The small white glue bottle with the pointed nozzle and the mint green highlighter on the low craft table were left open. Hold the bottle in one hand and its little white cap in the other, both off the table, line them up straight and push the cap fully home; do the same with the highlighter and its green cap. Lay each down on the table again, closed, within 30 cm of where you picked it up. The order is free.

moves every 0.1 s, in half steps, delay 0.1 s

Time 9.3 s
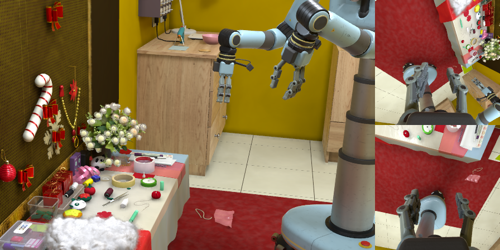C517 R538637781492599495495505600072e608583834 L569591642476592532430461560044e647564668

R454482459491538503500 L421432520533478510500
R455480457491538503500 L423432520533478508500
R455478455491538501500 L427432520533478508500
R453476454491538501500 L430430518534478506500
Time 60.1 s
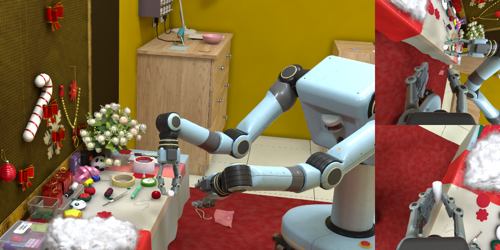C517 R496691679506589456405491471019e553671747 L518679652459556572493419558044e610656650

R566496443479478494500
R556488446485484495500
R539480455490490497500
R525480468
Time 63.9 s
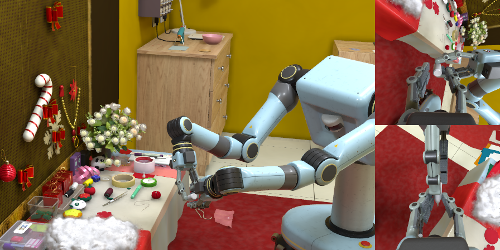C517 R511687664517582446410490457019e560673741 L515684660462556574493419558039e607655654

L500500500500500500461
hold
hold
hold
hold
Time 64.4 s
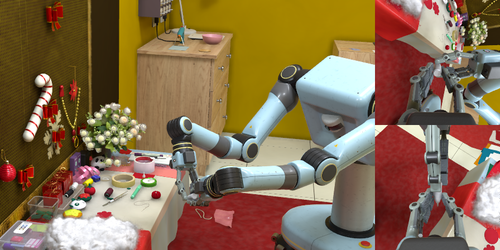C517 R511687665517582445410490457019e560673741 L514684660462556574493419558020e607655653

hold
hold
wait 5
R500500500500500500522
hold
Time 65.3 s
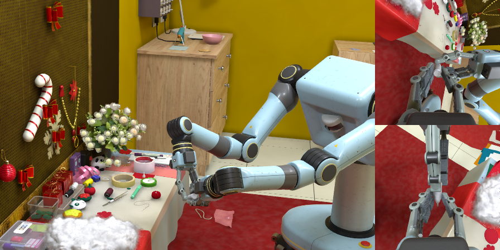C517 R511687665517582445410490457019e560673741 L514684660462556574493419558019e607655653

hold
hold
hold
hold
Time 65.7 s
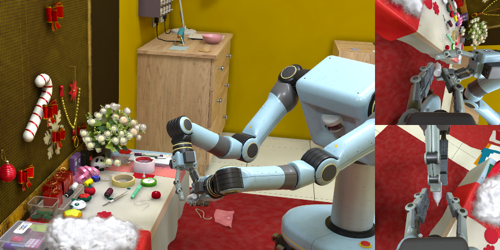C517 R511687664517582446410490457041e560673741 L514684660462556574493419558019e607655653

hold
R498494506
R496486513
R489476528502502501500
R482472545504504501500
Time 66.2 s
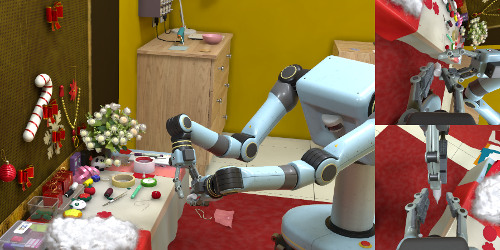C517 R510686666517582446410490457041e559673741 L514684660462556574493419558019e607655653

R471480568506508500500
R459494586510514501500 L500500500502500501500
R454508595512518502500 L503500503504500501500
R453512599511520504500 L510498507507498504500
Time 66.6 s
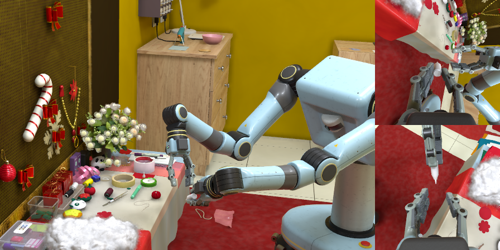C517 R503682681512585449407491464041e555674748 L514684660462555574493418557019e607654653

R452514602511522505500 L521496513513498506500
R451514604511522505483 L530492518520498510500
R453514605511522505500 L539488522526498512500
R456516604511520504500 L544488526528498513500
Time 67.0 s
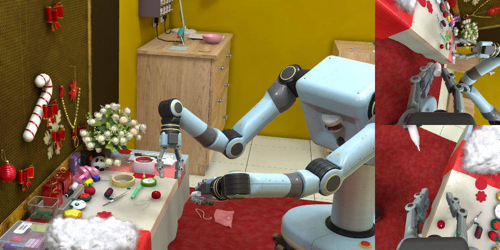C517 R494684700503589454403491477041e550677763 L518683662458547578496414550019e612664655

R458516604513518504500 L550484528529498513500
R460516605516518503500 L554482529529500515500
R461516607516518501500 L558482528529502515500
R461516607516518501500 L560482529529502515500
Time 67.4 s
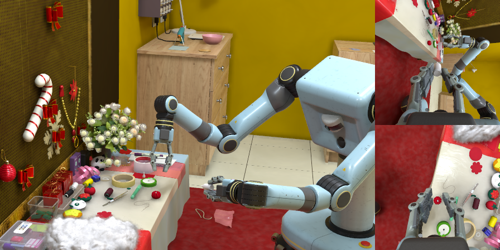C517 R484687724494593463401490491024e547678779 L529679668453525584505405531019e622678660

R461516607518518501500 L563480528529504515500
R463516608519518500500 L565478528529506515500
R465516608519518500500 L565478528527506515500
R467516609519518500500 L565478528525506514500
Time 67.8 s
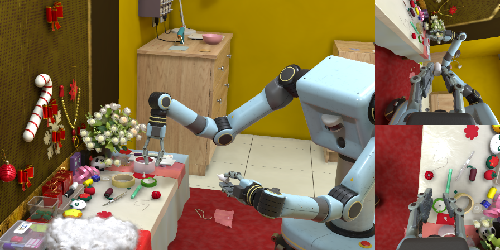C517 R476691746490597476400491503024e544675793 L542674673453504588515402512019e633689665

R467516609521518498500 L565478526523508513500
R470518606522516496500 L564480524521510513500
R475526589518514497500 L552484520518508510500
R481536568513512498500 L539488516515506507500
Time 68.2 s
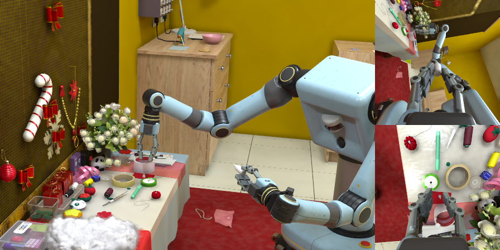C517 R470694766490599489401491512024e542670803 L554670678456488589523403498019e643696670

R490544541508506500500 L522494509509504505500
R496546520 L510498503
R499536504502500501500
R501522498
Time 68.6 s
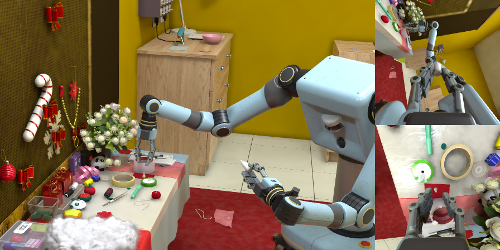C517 R467702776490599496402491517024e543671807 L559668680459481589526404491019e647698672

R501508498
hold
hold
hold
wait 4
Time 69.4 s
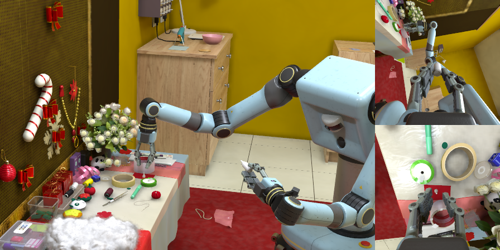C517 R467704776491599496402491517024e544672806 L559668680459481589526404491019e647698672

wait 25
R501502502
R501506504501500498500
R501514509502500494500
R504524514503500490500
R505534518505500489500
